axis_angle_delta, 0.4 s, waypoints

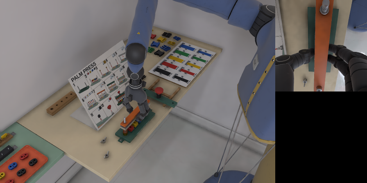R 651 -76 78, 0 0 -100, -84 54 0, 26, tips 0 -25 176, 15 23 177, -15 24 178. Camera 604 997 1156, 3 -76 -65, -100 -3 0

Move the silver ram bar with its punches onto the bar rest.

position: 0.0 0.0 1.2; gripper: 1.1; thumb: 0.0 2.4 -1.1; index: 0.0 -2.0 -0.8; middle: 0.0 -2.0 -0.8
